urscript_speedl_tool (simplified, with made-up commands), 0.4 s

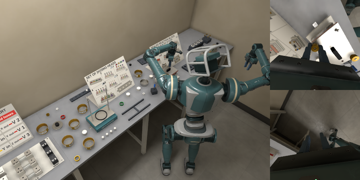R 1003 1073 1363, 0 100 0, 14 0 -99, 33. L 336 1130 1477, 1 100 0, -19 0 -98, 25. Base. Camera 2094, 0 71 71, 100 0 0

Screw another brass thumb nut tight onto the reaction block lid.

right: speedl(in_tool([0.000, 0.000, 0.000, 0.00, 0.00, 0.00]), a=5)
right: rq_move(178)
left: speedl(in_tool([0.000, 0.000, -0.002, 0.01, -0.01, 2.22]), a=5)
left: rq_move(214)
set_base([0.000, 0.000, 0.000])
